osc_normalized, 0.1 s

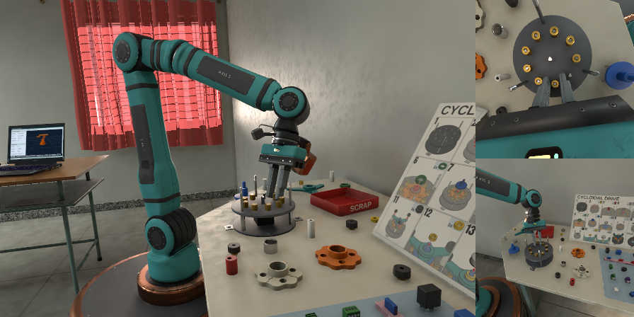R 436 -197 65, -21 -27 -94, -79 61 0, 20. Camera 491 -923 282, -19 97 -17, 98 18 -6

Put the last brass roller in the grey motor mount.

[-0.001, -0.001, 0.021, 0.000, 0.000, 0.000, 0.50]
